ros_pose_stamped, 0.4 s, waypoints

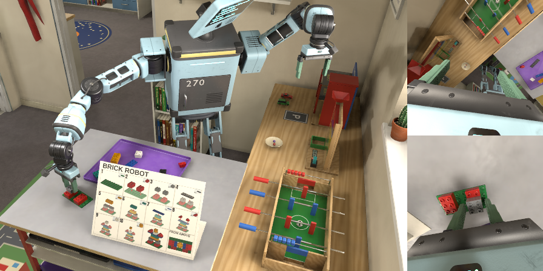R 436 -683 46, 0 1 -100, -75 -66 -1, 44. L 473 353 512, 0 0 -100, 0 -100 0, 110. Base. Camera 1686 -427 1175, -78 21 -59, 24 97 3
right_pose: {position: {x: 0.4356, y: -0.6828, z: 0.0460}, orientation: {x: -0.910, y: 0.414, z: 0.001, w: 0.004}}
right_gripper: {position: 0.0443}
left_pose: {position: {x: 0.4735, y: 0.3534, z: 0.5120}, orientation: {x: 1.000, y: 0.000, z: 0.000, w: 0.000}}
left_gripper: {position: 0.1100}
base: {forward: 0.0000, left: 0.0000, turn_left: 0.000}

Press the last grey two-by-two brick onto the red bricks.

right_pose: {position: {x: 0.4262, y: -0.6550, z: 0.0935}, orientation: {x: -0.917, y: 0.398, z: 0.003, w: 0.000}}
left_pose: {position: {x: 0.4735, y: 0.3535, z: 0.5117}, orientation: {x: 1.000, y: 0.000, z: 0.000, w: 0.000}}
base: {forward: -0.0001, left: -0.0001, turn_left: 0.000}
